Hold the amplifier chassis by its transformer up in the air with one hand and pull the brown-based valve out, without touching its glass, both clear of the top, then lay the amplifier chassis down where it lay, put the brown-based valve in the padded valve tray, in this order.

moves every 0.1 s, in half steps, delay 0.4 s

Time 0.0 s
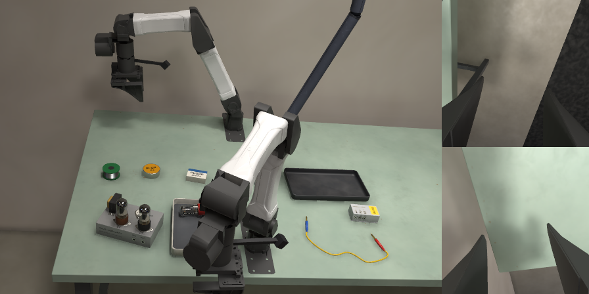C534 R456706627502600499507499400075 L531705423501600499508499400075

hold
R492504489504494506500 L480494500499502502500
R479510475510484516500 L451486501497504501500
R468516456517476526500 L417478507496508503500
R459516441519470535500 L393472516496510505500
R458510429518466542500 L389472525495510506500
R459504423519466544500 L390472532495510506500
R465498415518466546500 L394476543497510505500
R472492409514468549500 L396480551499510506500
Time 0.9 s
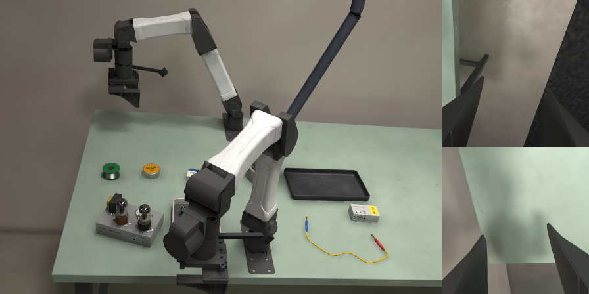C534 R451709621491599507518508402075 L520702424499600497504497400075

R484486402510470549500 L402484562499510506500
R494480395507472550500 L409484574500510504500
R508474395504474548500 L413486585500510504500
R518466400499476548500 L416488589502508505500
R531462406496478547500 L420490590503508504500
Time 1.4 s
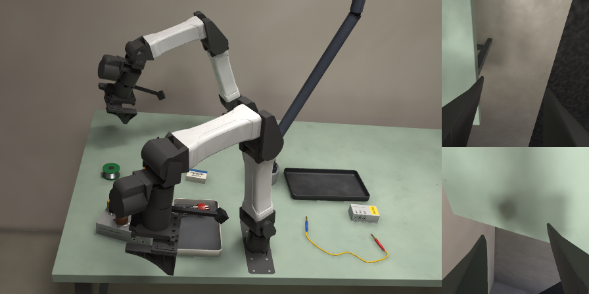C534 R442711600453587512536531412075 L494697434492600494495493400075

R541462409494480546500 L426494591501508503500
R552462414490482544500 L432500596502510501500
R562460421487484541500 L440504600503510499500
R573458426484486539500 L444510604503510499500
R576454432478488536500 L451516608504508497500
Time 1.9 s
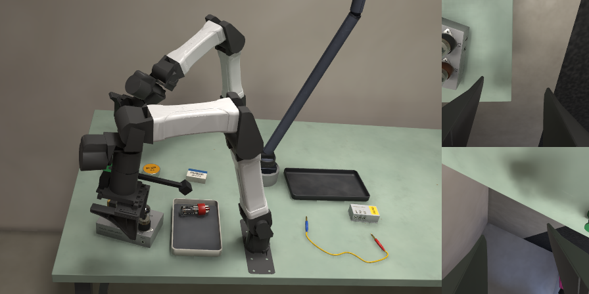C534 R446706575422562500537547420075 L473693454487599496488494401075

R582454444476490533500 L459524611503508495500
R587456457475490530500 L468530611502508492500
R583464469476492526500 L479532601502508492500
R568474481480494519500 L489528579
R545482490486496511500 L496518551500504496500
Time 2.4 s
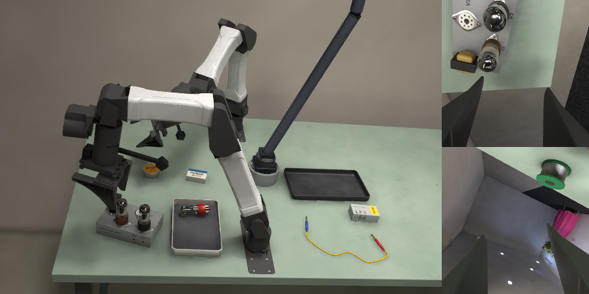C534 R463697555407533483532547418075 L459695480486599500480497402075

L497510525
hold
R503492504
hold
L497506501498498499494
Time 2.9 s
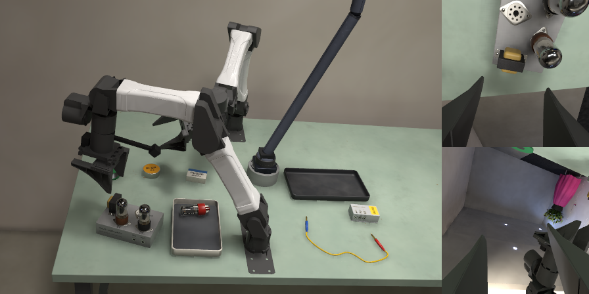C534 R479692549405516474530539413075 L455701499490599502475499403075

R500494504 L497520501499500497500
L496542498502502492493
L499564502502504487500
L500574504503504484500
L502572501502502486500
L503568504
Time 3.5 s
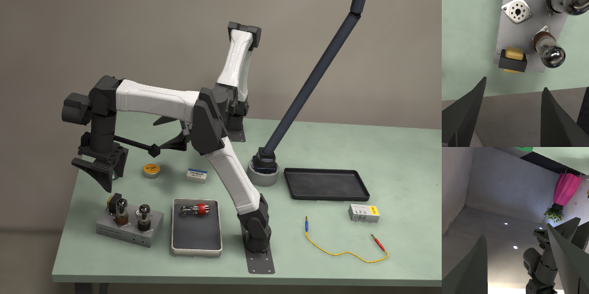C534 R479692549405515474530539413075 L454702499490599502475499403062

L504558502501500494500
L503548499
L502532501
hold
hold
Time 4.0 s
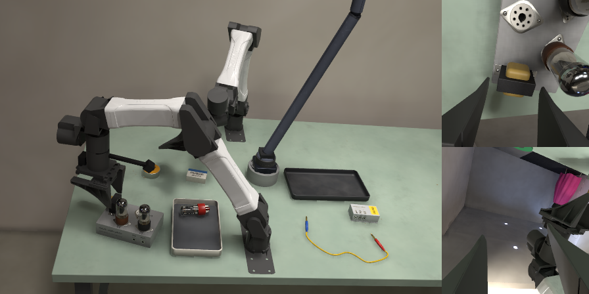C534 R479692549405515474530539413075 L454717500498600504473503404062

L504512502500500496460
L504512502500500496460
L503510499501500498460
L502510501501500498490
L504510502501500498490
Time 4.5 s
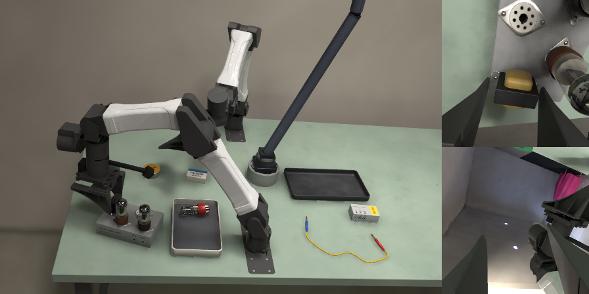C534 R479692549405515474530539413075 L454720500498600504473503404058

L503510499502500496490
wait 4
L505478498500500500500
L510444498499500502500
L512412499500498504500
L511388501503492508500
L506388510506476512500
L505398522508462511500
L504420524510456507500
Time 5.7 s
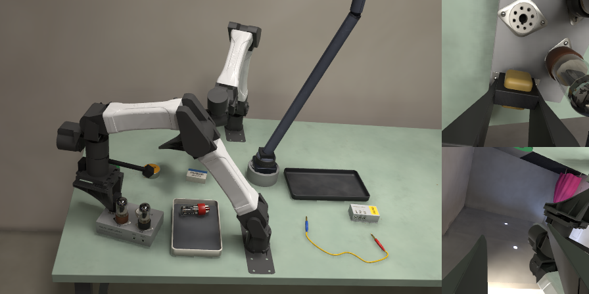C534 R479692549405515474530539413075 L455718500499600503473503404042

L505436522511452505500
L503452526513452502500
L501458525513452500500
L496456527515452501500
L494460526516454499500
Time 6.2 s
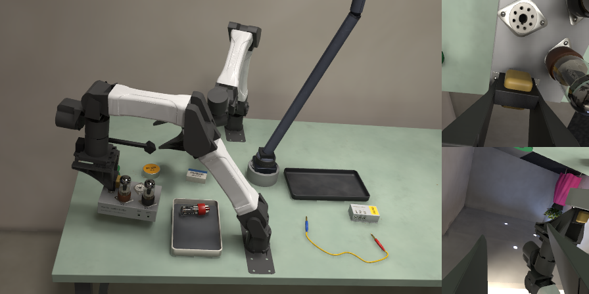C534 R479692549405515474530539413075 L452704504492599508498508400042

L493464528517454497500
L491464529520454496500
L492462531522452495500
L493458534522452495500
L494456537524454496500
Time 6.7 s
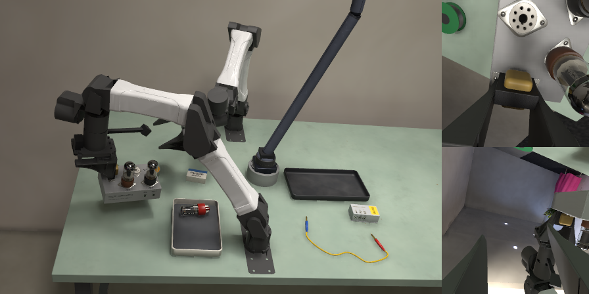C534 R479692549405515474530539413075 L449700511487598513536517408042

R499492497494500504500 L495456538525454494500
R492484470478496514500 L498452541527454495500
R485478442463494522500 L500448542528454498500
R487492452473494516500 L507444545528456498500
R495504478 L513434548529458500500
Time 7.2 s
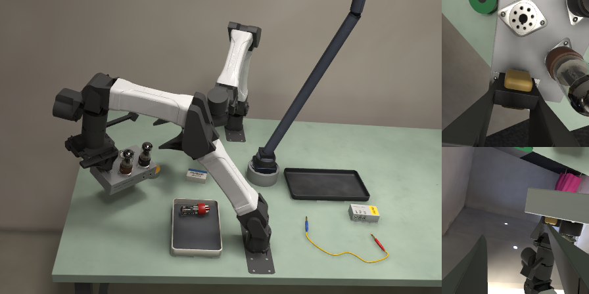C534 R479692549405515474530538413075 L445697516485597517569523431042

L519426553530458501500
R503504495500500500500 L525424554532458502500
L530426554533460500500
L529432551533462500500
L522436546530468501500
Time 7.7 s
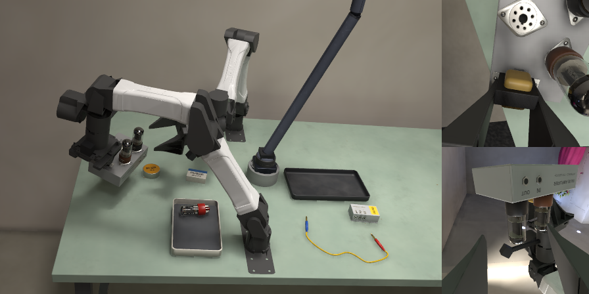C534 R477688541405499469529524408075 L444696521485597521591521465042

L517440539529476505500
L507440532524488509500
L502440529523496513500
hold
hold
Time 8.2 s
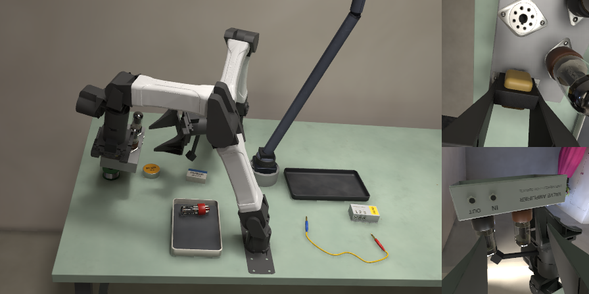C534 R477688541405500470529525408075 L451693527486596525599515500042

R477496478485500499478
R454494461471502500475
R445496461473502501500
R449500476
R464500487
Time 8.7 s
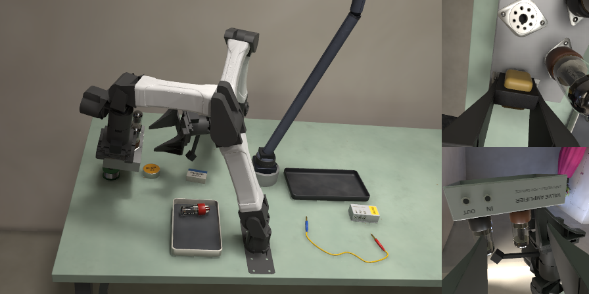C534 R476688541405499470529524407073 L452693527486596525599513505042

hold
R494502495498500499500
hold
R495506496500500500496
R491506496
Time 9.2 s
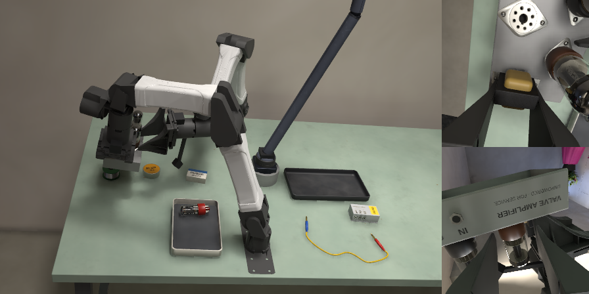C534 R466687535404495471528511405050 L452693527486596525599513505042

R484506497500498500500
R481504498502498501500
R481506498502498501500
R486506496
R488504497
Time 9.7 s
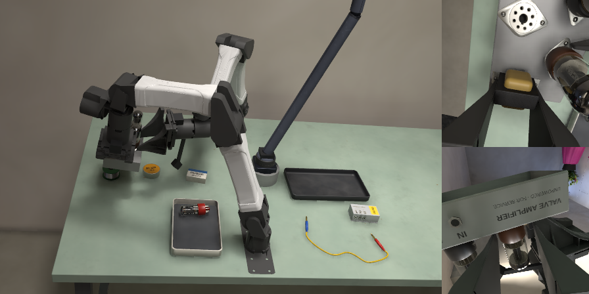C534 R466688535404495471528511405046 L452693527486596525599513505042

hold
hold
hold
R495500496500500500460
R495500496500500500460
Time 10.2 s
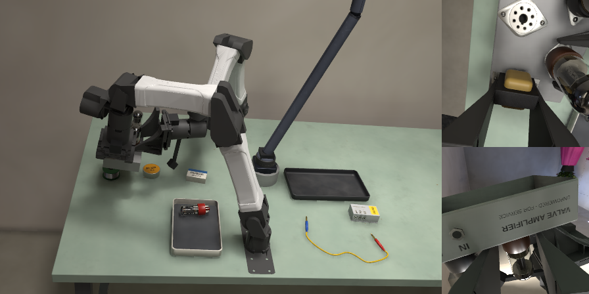C534 R463689535405495470529512405046 L452693527486596525599513505042

R495502496500498500467
hold
hold
hold
R499460488474494503500 L494456522514502513500
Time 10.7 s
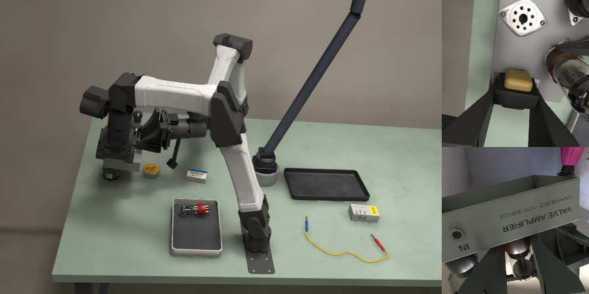C534 R463689535405495470529512405032 L452693527486596525599513505042

R501416478454490509500 L493474514509500509500
R507380470463490522500 L491492509504500506500
R511348468469492534500 L490506506498500504500
R510338474439488526500 L491510505
R511334481407482514500
R513338477432484521500
R516340475469492534500
R516336481448490526500
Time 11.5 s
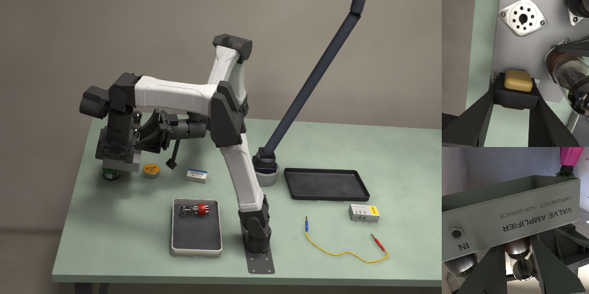C534 R463688534405493469529516406032 L451694527486596524599514505042

R513334482411484515500
R515340478432486521500
R516344475469492534500
R513338482448490526500
R510336485409482515500
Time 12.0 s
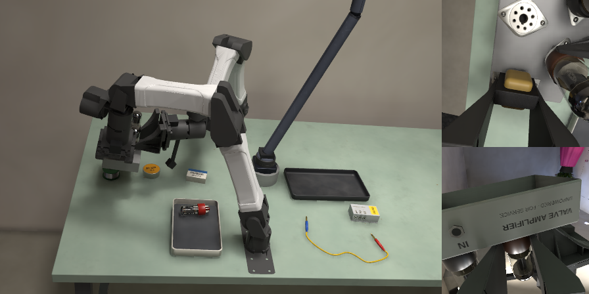C534 R463687534405493469530514405032 L451694527486596524599513505042

R512340479432486521500
R514344476471494533500
R511338481448490526500
R510338485411484515500
R512342479432486521500
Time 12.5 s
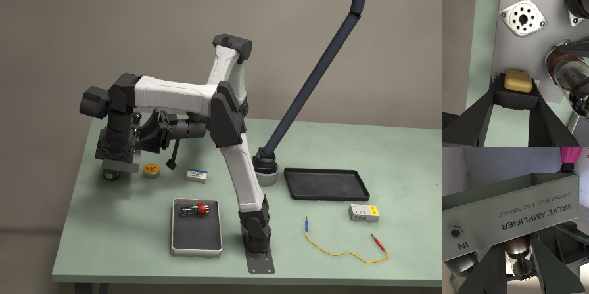C534 R462687534405493469531506405032 L451694526485596523599514505042

R516344476471492533500 L497506507499502502500
R513340482450490527500
R511338485413484516500
R514342480434488522500
R515350478473494534500
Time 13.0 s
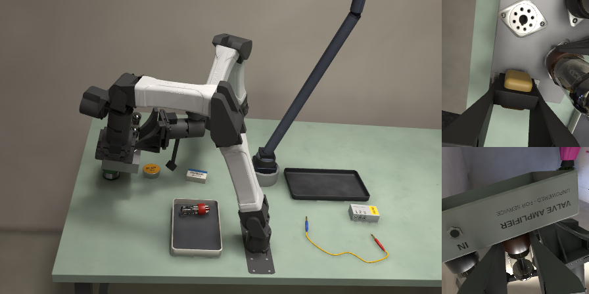C534 R462687534405493469531506405032 L451694526485596523599514505042

R510358483456492523500 L495498511503502504500
R506370487417486507500 L493494510502502505500
R506372487413484505500 L495494511
R510372489432488512500 L496492514
L492490516506504507500
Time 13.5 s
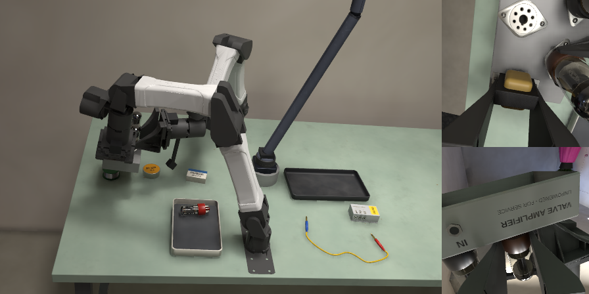C534 R463687534405493468530514406032 L451694527486596524599513506042

hold
R504370491449494518500 L492490516
R504376491476500526500 L490492511504504506500
R502380492500506533500 L490494506501504507500
R498378495467502522500 L492496503499502506500
R496380498425496509500
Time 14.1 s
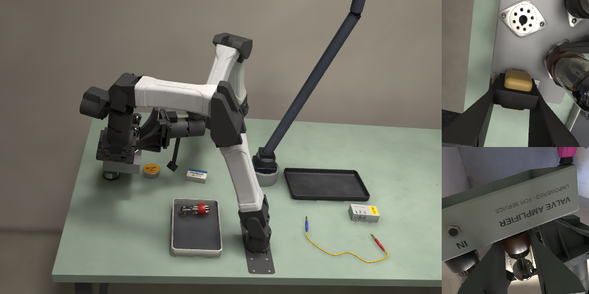C534 R463687534406493468532499405032 L452695526486597522599513506042

R502382492448496515500 L493500501
R505384489487502527500
R499382497466500521500 L494498504500502504500
R497396507425494504500
R500438509437490497500
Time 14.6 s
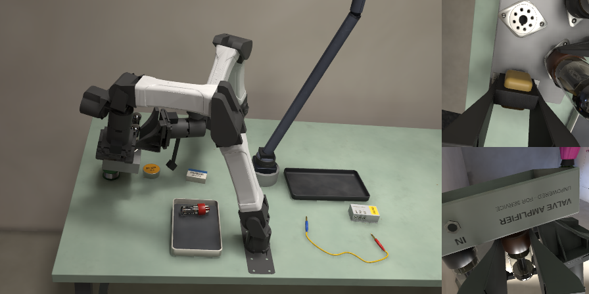C534 R462687534405492469530503405032 L451694526486596522599513506042

R501476507470494497500
hold
hold
R526506515 L480466515509514513500
R553514523500500500500 L469454510508526519500
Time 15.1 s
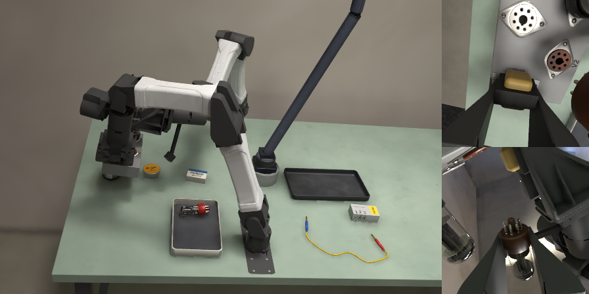C534 R463671534407479471533480408032 L452696524486597518599513505042

R580516522505500503500 L458452505507538523500
R589506513509496504500 L456456495503542521500
R565498508 L462464487502544519500
R526490510 L472472485500544518500
L484480488499546515500
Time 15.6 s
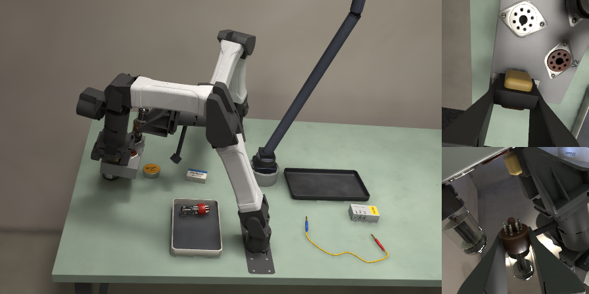C534 R469675536406481470533481408032 L450696524486597518599515494042

L493482492499546511500
L502484492500546509500
L507484490498546508500
L514486489498546508500
L517486488497546505500
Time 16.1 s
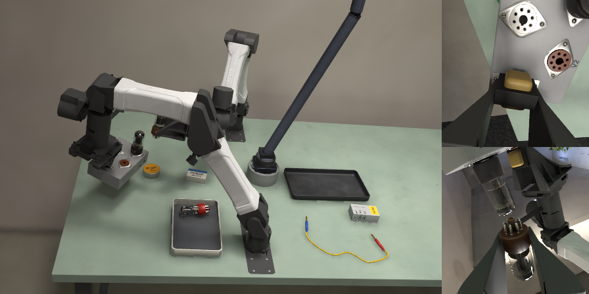C534 R479677537407481467535486408032 L444697517485598515587520456042

L521490488497546505500
L525492485496546503500
L528494482495546502500
L529488481495546502500
L530486479496546500500
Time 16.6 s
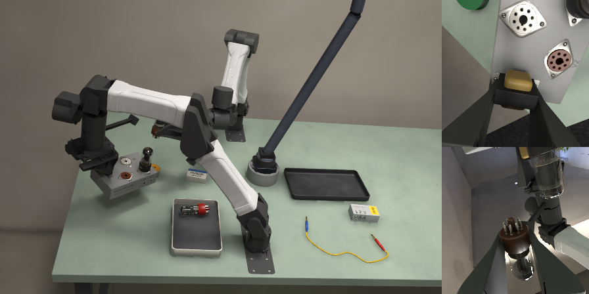C534 R479677536407481467536486408032 L446700513488599512562517423042

L529480481495546502500
L528478478495546502500
L530480474494546499500
L528478473494548499500
L528480473494548499500
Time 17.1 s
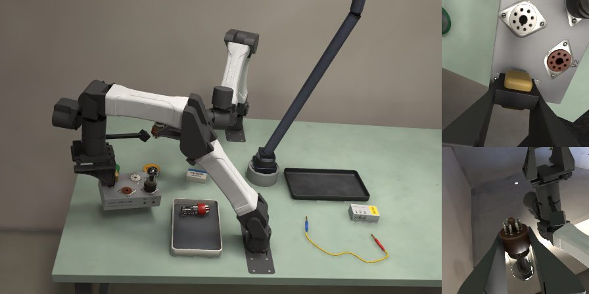C534 R479677537407481467536486408032 L450704507492599508527510404042

L528496473493544497500
L525512474493538492500
L522526482494524490500
L518532491496510489500
L516536494
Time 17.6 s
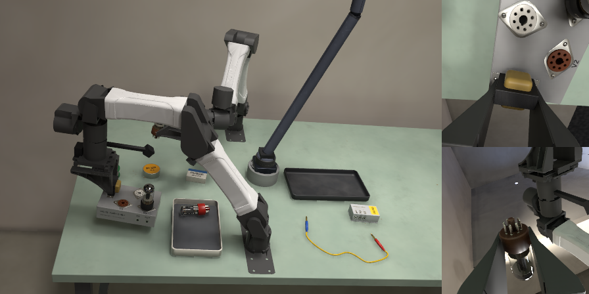C534 R479677537407481467536486408032 L453707501496600504487504401042

L513534495497502492500
L514528498
L513520502498502495500
L510516498500502496500
L510518498
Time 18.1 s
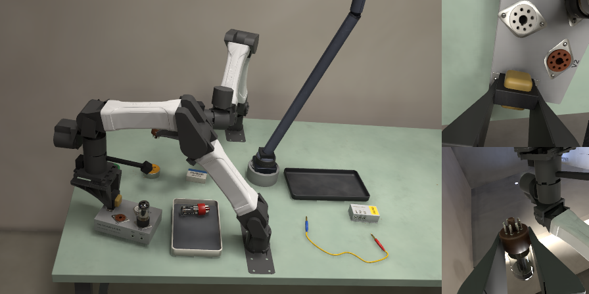C534 R479677537407481467536486408032 L454718499500600503475503403042

L511518501
L509518500
hold
hold
L509518500498502495520
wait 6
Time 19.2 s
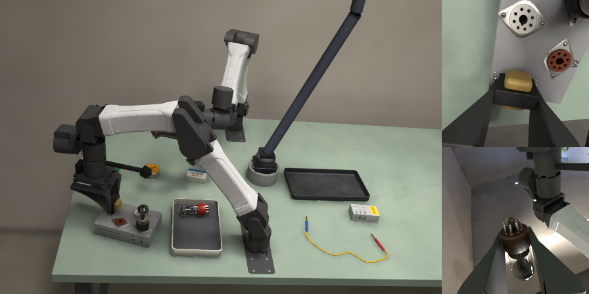C534 R479677537407481467536486408032 L453721500500600503474503403042

hold
R502490496505500503500 L503500499500502500500
R502490477521496508500 L501474498501502503500
R499492455537490511500 L499440497501500507500
R499498436549486512500 L491406491501498516500
R502508426558482514500 L483398470501492521500
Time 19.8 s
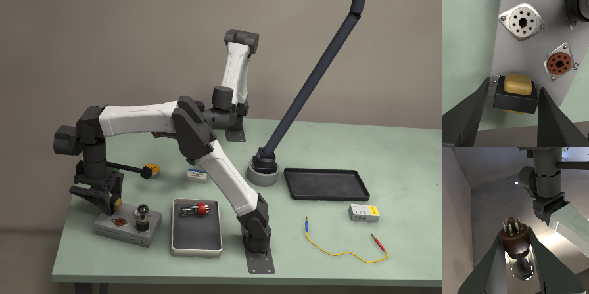C534 R479677536407481467536487407032 L454721499502600503474504403062

R502514426561482516500 L483416432500482518500
R502516430561480516500 L488444399500472513500
R503516433561478516500 L496460383500468509500
R506516436559478517500 L505468381500468509500
R508518437559476517500 L513470384500468509500
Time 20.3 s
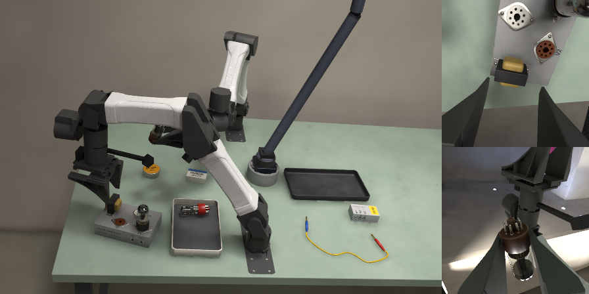C534 R479677525413488453543524413032 L453708496495600504477503403062

R509520438559474517500 L523470387498468508500
R512520442557472516500 L530472390498468508500
R514522442557470516500 L536470391498468508500
R518524449554468517500 L542472396498468508500
R522526453552464516500 L541474409498472508500
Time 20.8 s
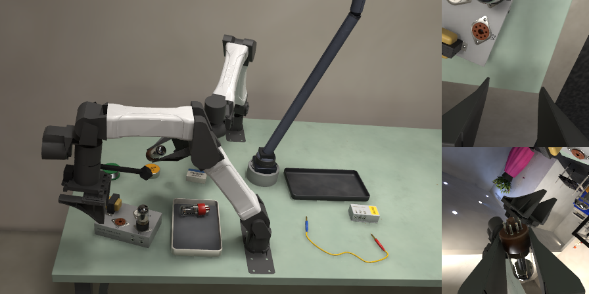C534 R479682510423506436550568446032 L453701467488599501505502400062

R525528457551462513500 L536476429499476506500
R528528460551460513500 L525482452498484504500
R530530465551458513500 L513484477
R532530469549458512500
R534530470548456511500
